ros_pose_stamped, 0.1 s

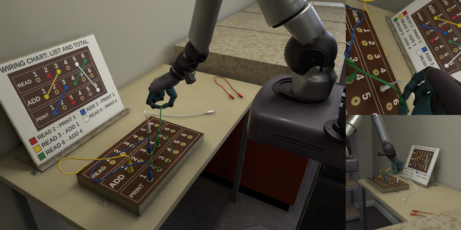R 474 39 123, 6 -10 -99, 83 56 0, 1, tips 18 35 106, 19 58 108, 7 45 63, -10 42 56, -22 42 51. Base. Camera 4 734 612, 44 -73 -52, -85 -52 0
pose: {position: {x: 0.4738, y: 0.0387, z: 0.1234}, orientation: {x: 0.469, y: 0.881, z: -0.029, w: 0.051}}
gripper: {position: 0.0012}
thumb: {thumb_x: 0.0177, thumb_y: 0.0352, thumb_z: 0.1059}
index: {index_x: 0.0187, index_y: 0.0576, index_z: 0.1081}
middle: {middle_x: 0.0065, middle_y: 0.0452, middle_z: 0.0625}
ring: {ring_x: -0.0099, ring_y: 0.0423, ring_z: 0.0562}
little: {little_x: -0.0216, little_y: 0.0417, little_z: 0.0511}
base: {forward: 0.0000, left: 0.0000, turn_left: 0.000}

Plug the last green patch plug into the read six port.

pose: {position: {x: 0.4893, y: 0.0284, z: 0.1257}, orientation: {x: 0.477, y: 0.878, z: 0.018, w: -0.038}}
gripper: {position: 0.0001}
thumb: {thumb_x: 0.0190, thumb_y: 0.0507, thumb_z: 0.0972}
index: {index_x: 0.0215, index_y: 0.0426, index_z: 0.0983}
middle: {middle_x: 0.0065, middle_y: 0.0452, middle_z: 0.0624}
ring: {ring_x: -0.0104, ring_y: 0.0418, ring_z: 0.0567}
little: {little_x: -0.0212, little_y: 0.0417, little_z: 0.0511}
base: {forward: 0.0000, left: -0.0001, turn_left: 0.000}
